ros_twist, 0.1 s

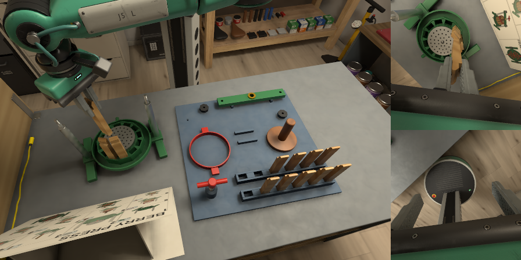R 402 -136 330, 0 0 -100, 0 -100 0, 110. L 682 93 294, -1 0 -100, 98 -20 -1, 13. Base. Camera 922 426 684, -53 -18 -83, -30 95 -2

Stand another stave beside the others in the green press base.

right_twist: {linear: {x: 0.001, y: -0.003, z: -0.001}, angular: {x: 0.00, y: 0.00, z: 0.00}}
right_gripper: {position: 0.110}
left_twist: {linear: {x: 0.023, y: -0.150, z: -0.005}, angular: {x: 0.00, y: 0.00, z: -0.41}}
left_gripper: {position: 0.007}
cmd_vel: {linear: {x: 0.000, y: 0.000}, angular: {z: 0.00}}
